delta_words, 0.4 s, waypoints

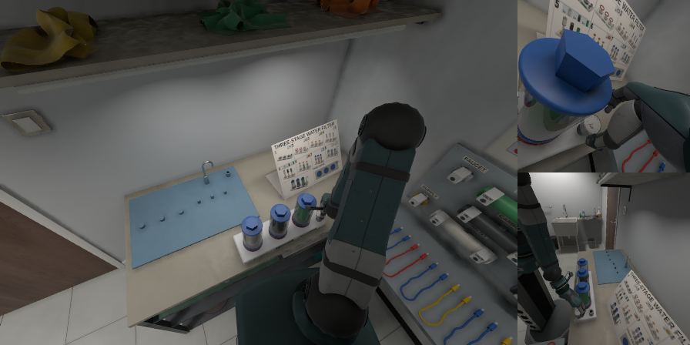R 283 784 458, 0 100 0, 36 0 93, 57, tips 15 11 124, 24 82 125, 6 83 126. Base. Head -10 49. Camera 893, 0 75 66, 100 0 0

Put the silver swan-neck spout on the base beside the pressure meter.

R left 6 up 95 away 5 ccw 1 close 18t501513499i500491500m500490499
